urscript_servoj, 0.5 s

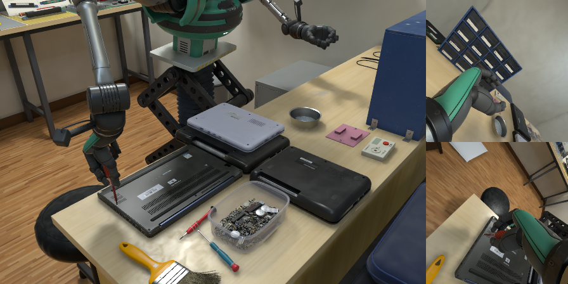R joints 11 116 -55 84 -54 74 -28, 203 -647 89, 23 9 -97, -96 15 -22, 9, tips 16 33 124, 25 58 125, 6 56 125, -10 43 56, -22 42 51. L joints -66 59 31 137 41 22 95, 363 212 207, 37 -93 -2, -93 -36 -3, 42, tips 15 -18 124, 23 -75 126, 6 -75 125, -10 -40 66, -21 -39 60. Torso joints 228. Base. Camera 765 -1092 584, -47 72 -51, 84 54 -2
servoj([0.1928, 2.0233, -0.9521, 1.4689, -0.9436, 1.2880, -0.4802]) # right
rq_move(230) # right
set_thumb([0.016, 0.033, 0.124]) # right
set_index([0.025, 0.058, 0.125]) # right
set_middle([0.006, 0.056, 0.125]) # right
set_ring([-0.010, 0.043, 0.056]) # right
set_little([-0.022, 0.042, 0.051]) # right
servoj([-1.1550, 1.0239, 0.5448, 2.3993, 0.7195, 0.3880, 1.6515]) # left
rq_move(144) # left
set_thumb([0.015, -0.018, 0.124]) # left
set_index([0.023, -0.075, 0.126]) # left
set_middle([0.006, -0.075, 0.125]) # left
set_ring([-0.010, -0.040, 0.066]) # left
set_little([-0.021, -0.039, 0.060]) # left
set_torso([0.228])
set_base([0.000, 0.000, 0.0000])

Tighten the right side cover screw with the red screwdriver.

servoj([0.2176, 1.9814, -1.0334, 1.3341, -0.5835, 1.3123, 0.0162]) # right
rq_move(253) # right
set_thumb([0.017, 0.049, 0.119]) # right
set_index([0.023, 0.049, 0.122]) # right
set_middle([0.006, 0.052, 0.123]) # right
set_ring([-0.010, 0.044, 0.056]) # right
set_little([-0.021, 0.042, 0.050]) # right
servoj([-1.1530, 1.0232, 0.5437, 2.4011, 0.7204, 0.3851, 1.6496]) # left
rq_move(143) # left
set_thumb([0.015, -0.018, 0.125]) # left
set_ring([-0.010, -0.041, 0.066]) # left
set_base([0.000, 0.000, 0.0003])
